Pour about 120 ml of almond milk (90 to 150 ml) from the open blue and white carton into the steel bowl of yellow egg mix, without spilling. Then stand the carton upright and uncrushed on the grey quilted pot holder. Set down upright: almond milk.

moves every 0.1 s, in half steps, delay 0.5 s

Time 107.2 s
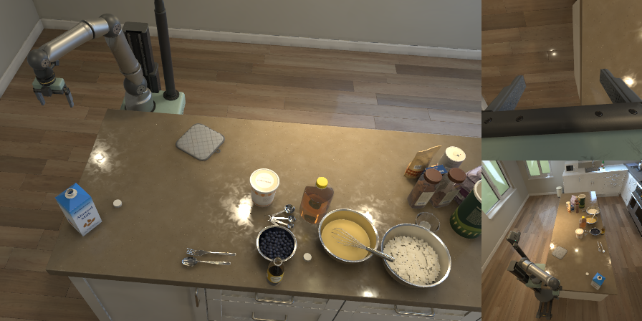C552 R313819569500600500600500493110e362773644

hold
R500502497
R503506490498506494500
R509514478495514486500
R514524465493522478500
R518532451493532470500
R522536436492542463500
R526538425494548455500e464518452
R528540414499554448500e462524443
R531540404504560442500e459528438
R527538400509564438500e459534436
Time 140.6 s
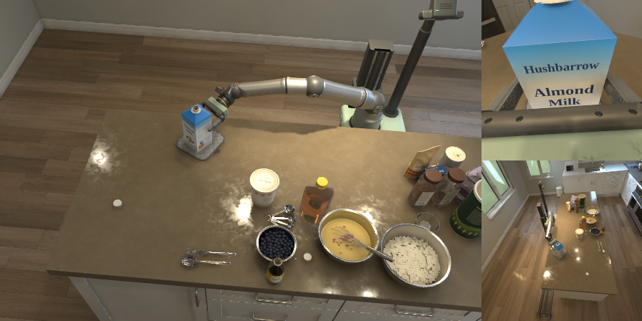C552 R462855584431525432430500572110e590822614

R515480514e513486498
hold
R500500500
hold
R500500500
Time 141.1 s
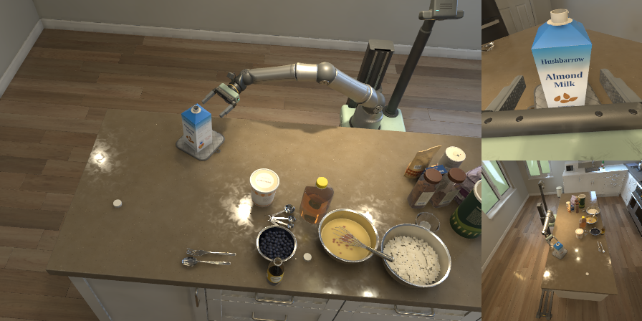C552 R473845596431525432430500571110e599808617

hold
hold
R499500498
hold
hold
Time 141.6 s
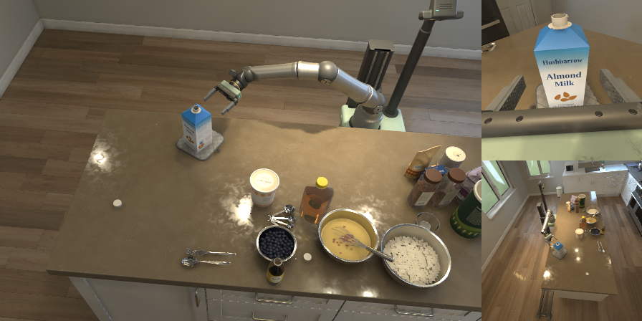C552 R474844596431526432430500571110e600808616

hold
hold
hold
hold
hold
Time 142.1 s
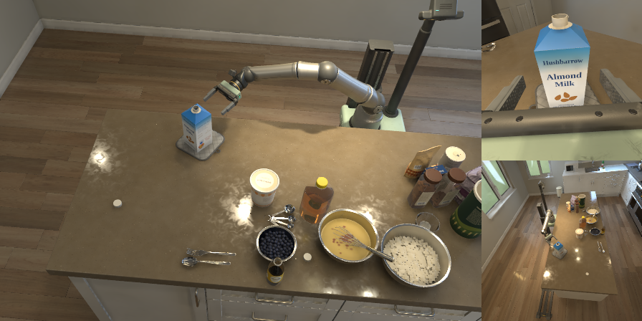C552 R474844596431526432430500571110e600808616

hold
hold
hold
hold
hold
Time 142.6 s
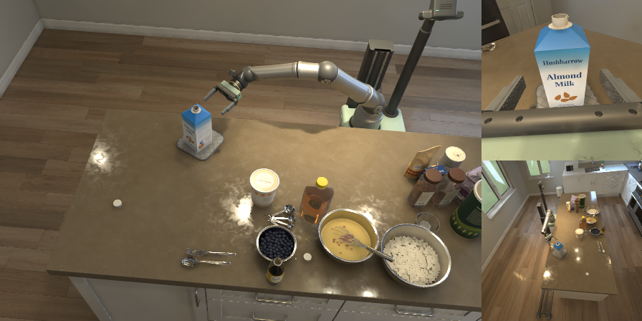C552 R474844596431526432430500571110e600808616

hold
hold
hold
hold
hold
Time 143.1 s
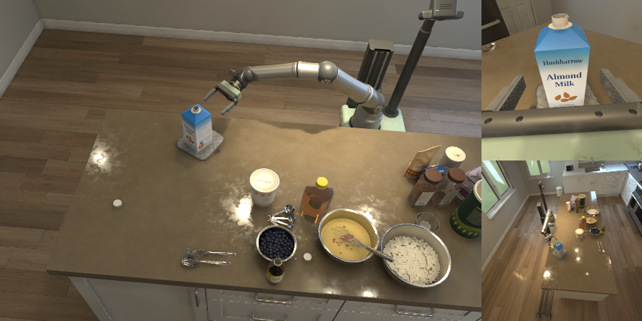C552 R474844596431526432430500571110e600808616

hold
hold
hold
hold
hold
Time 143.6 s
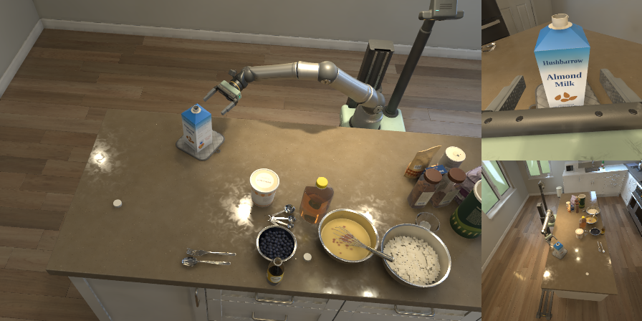C552 R474844596431526432430500571110e600808616

done
